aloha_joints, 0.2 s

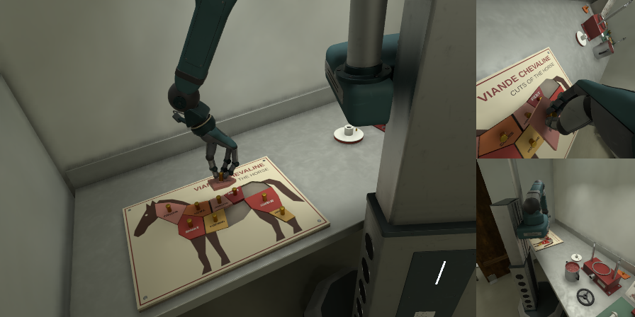R joints -86 65 84 52 142, 89 486 122, -36 18 -92, 43 -84 -34, 6, tips 15 36 124, 24 54 125, 6 58 125. Torso joints 828. Base. Camera -584 330 637, 81 12 -57, 5 -99 -14
[-1.493, 1.137, 1.469, 0.904, 2.475, 0.06, 0.015, 0.036, 0.124, 0.024, 0.054, 0.125, 0.006, 0.058, 0.125, 0.828, 0.000, 0.000, 0.000]

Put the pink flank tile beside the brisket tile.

[-1.557, 1.207, 1.424, 0.990, 2.691, 0.00, 0.016, 0.041, 0.121, 0.023, 0.050, 0.124, 0.006, 0.055, 0.123, 0.828, 0.000, 0.000, 0.000]
